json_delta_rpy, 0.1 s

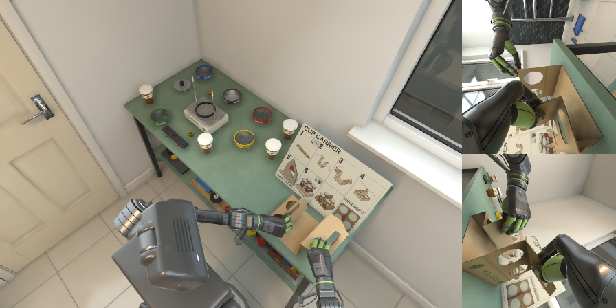R 479 -193 140, 82 32 -47, 9 75 66, 0, tips 21 43 123, 19 59 128, 4 53 126, -11 43 120, -28 48 109. L 480 -43 84, 82 -2 -57, -7 99 -14, 0, tips 15 -40 124, 21 -52 126, 4 -52 125, -13 -47 121, -29 -49 109. Base. Camera -12 -273 1266, 40 43 -81, 71 -70 -3

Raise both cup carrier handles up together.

{"left": {"position": {"x": 0.2, "y": -0.4, "z": -0.2}, "rotation": {"roll": 4.0, "pitch": -0.2, "yaw": -0.1}}}
